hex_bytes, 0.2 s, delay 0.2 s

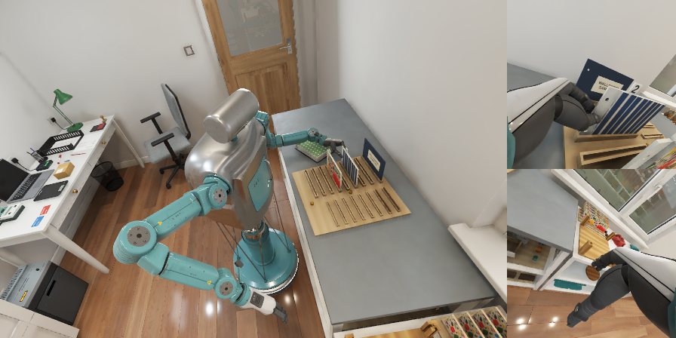R -136 913 266, 0 100 0, 93 0 -38, 96, tips 15 -12 123, 21 106 124, 4 106 125. L 314 995 1058, 19 36 -91, -98 2 -19, 0, tips 15 -40 124, 21 -51 125, 4 -52 125. Base. Camera 1076, -14 68 72, 98 20 0

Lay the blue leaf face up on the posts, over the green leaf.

8008008008008008000008008008008008008008008008009287ED78F800800800FFF800800800800800800800800800800800800
